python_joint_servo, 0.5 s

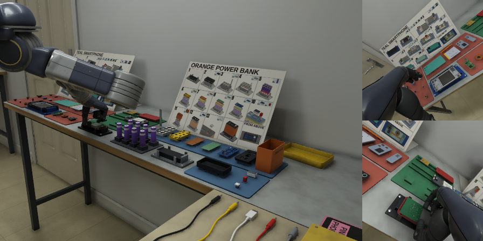R joints 48 69 -111 129 24 -80 91, 375 -91 24, 1 11 -99, 100 2 1, 15, tips 17 26 106, 17 67 108, 6 45 63, -10 43 55, -22 42 51. L joints -76 -66 146 125 93 -112 8, 267 393 236, 0 0 -100, -100 0 0, 96, tips 15 12 123, 21 -106 124, 4 -106 125, -13 -107 122, -28 -104 102. Torso joints 525. Base. Camera -256 -1059 385, 74 61 -29, 64 -76 3
right.servo_j([0.831, 1.212, -1.932, 2.259, 0.415, -1.405, 1.584])
right.gripper.move(0.015)
right.move_thumb(0.017, 0.026, 0.106)
right.move_index(0.017, 0.067, 0.108)
right.move_middle(0.006, 0.045, 0.063)
right.move_ring(-0.010, 0.043, 0.055)
right.move_little(-0.022, 0.042, 0.051)
left.servo_j([-1.320, -1.159, 2.546, 2.183, 1.615, -1.954, 0.146])
left.gripper.move(0.096)
left.move_thumb(0.015, 0.012, 0.123)
left.move_index(0.021, -0.106, 0.124)
left.move_middle(0.004, -0.106, 0.125)
left.move_ring(-0.013, -0.107, 0.122)
left.move_little(-0.028, -0.104, 0.102)
torso.move(0.525)
base.move(0.000, 0.000, 0.000)

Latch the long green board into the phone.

right.servo_j([0.830, 1.210, -1.932, 2.262, 0.412, -1.411, 1.584])
right.gripper.move(0.017)
right.move_thumb(0.017, 0.024, 0.107)
right.move_index(0.017, 0.068, 0.108)
right.move_middle(0.006, 0.044, 0.063)
right.move_ring(-0.011, 0.044, 0.055)
left.servo_j([-1.319, -1.159, 2.547, 2.183, 1.616, -1.955, 0.146])
